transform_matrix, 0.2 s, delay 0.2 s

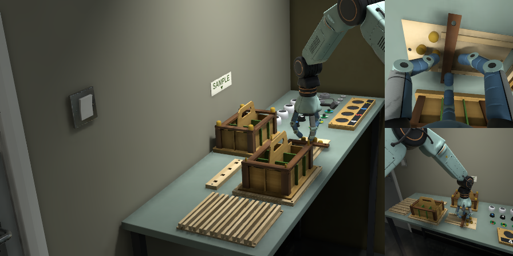R 404 -350 52, 0 0 -100, 48 88 0, 36, tips 0 -26 147, 22 13 146, -22 13 147. Base. Camera 14 1422 772, 40 -85 -35, -91 -40 -8
matrix: -0.877 0.480 0.000 0.404 0.480 0.877 0.001 -0.350 0.001 0.000 -1.000 0.052; gripper: 0.036; thumb: 0.000 -0.026 0.147; index: 0.022 0.013 0.146; middle: -0.022 0.013 0.147
base: 0.000 0.000 0.000

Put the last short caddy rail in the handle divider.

matrix: -0.469 0.883 0.000 0.405 0.883 0.469 0.001 -0.356 0.001 0.000 -1.000 0.053; middle: -0.022 0.013 0.146
